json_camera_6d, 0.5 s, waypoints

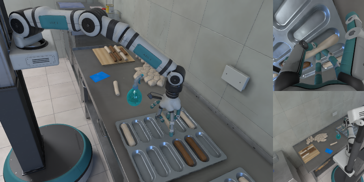R 148 139 947, -8 81 58, 92 -16 35, 21, tips 0 -19 147, 100 -32 139, 11 15 147, -11 15 147, -99 -32 139. Base. Camera 1467, 8 -81 -58
{"arm": {"position": [0.148, 0.139, 0.947], "rotation": [-0.374, -0.563, 0.737, 0.924, -0.161, 0.347], "gripper": 0.021, "thumb": [0.000, -0.019, 0.147], "index": [0.100, -0.032, 0.139], "middle": [0.011, 0.015, 0.147], "ring": [-0.011, 0.015, 0.147], "little": [-0.099, -0.032, 0.139]}, "base": [0.000, 0.000, 0.000]}

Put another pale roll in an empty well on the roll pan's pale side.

{"arm": {"position": [0.148, 0.137, 0.948], "rotation": [-0.374, -0.563, 0.737, 0.924, -0.161, 0.347], "gripper": 0.006, "thumb": [0.000, -0.013, 0.145], "index": [0.100, -0.032, 0.139], "middle": [0.010, 0.011, 0.145], "ring": [-0.010, 0.011, 0.145], "little": [-0.099, -0.032, 0.140]}, "base": [0.000, 0.000, 0.000]}
